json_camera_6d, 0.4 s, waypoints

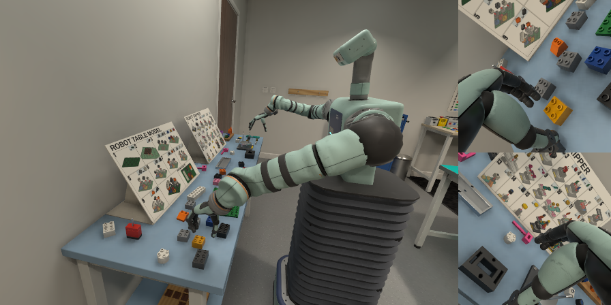R 182 -145 1336, -5 94 34, -98 -12 19, 81, tips 13 -10 103, 18 89 104, 3 90 105. L -72 225 609, -5 94 34, 91 18 -37, 45, tips 13 -10 105, 18 -68 105, 3 -68 105. Base. Camera 483, 5 -94 -33
{"right": {"position": [0.182, -0.145, 1.336], "rotation": [-0.214, 0.321, -0.923, -0.976, -0.117, 0.186], "gripper": 0.081, "thumb": [0.013, -0.010, 0.103], "index": [0.018, 0.089, 0.104], "middle": [0.003, 0.090, 0.105]}, "left": {"position": [-0.072, 0.225, 0.609], "rotation": [0.414, -0.288, 0.864, 0.909, 0.184, -0.374], "gripper": 0.045, "thumb": [0.013, -0.010, 0.105], "index": [0.018, -0.068, 0.105], "middle": [0.003, -0.068, 0.105]}, "base": [0.000, 0.000, 0.000]}

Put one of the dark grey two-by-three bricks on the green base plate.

{"right": {"position": [0.182, -0.145, 1.336], "rotation": [-0.214, 0.320, -0.923, -0.976, -0.118, 0.185], "gripper": 0.081, "thumb": [0.013, -0.010, 0.103], "index": [0.018, 0.089, 0.104], "middle": [0.003, 0.089, 0.105]}, "left": {"position": [-0.075, 0.239, 0.570], "rotation": [0.203, -0.325, 0.924, 0.978, 0.116, -0.174], "gripper": 0.046, "thumb": [0.013, -0.010, 0.105], "index": [0.018, -0.069, 0.105], "middle": [0.004, -0.068, 0.105]}, "base": [0.000, 0.000, 0.000]}
